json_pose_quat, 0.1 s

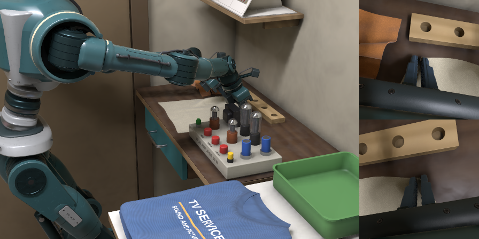R 677 -102 817, 46 -3 -89, -5 -100 0, 9. L 702 70 817, 63 -13 -77, -21 -98 -1, 8. Base. Camera -286 -1537 1567, 40 82 -41, 90 -44 -1
{"right": {"position": [0.677, -0.102, 0.817], "rotation": [0.007, 0.972, -0.026, 0.235], "gripper": 0.009}, "left": {"position": [0.702, 0.070, 0.817], "rotation": [0.032, 0.934, -0.101, 0.340], "gripper": 0.008}, "base": [0.000, 0.000, 0.000]}

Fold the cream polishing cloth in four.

{"right": {"position": [0.678, -0.098, 0.814], "rotation": [0.009, 0.973, -0.026, 0.231], "gripper": 0.004}, "left": {"position": [0.701, 0.067, 0.814], "rotation": [0.033, 0.935, -0.101, 0.338]}}
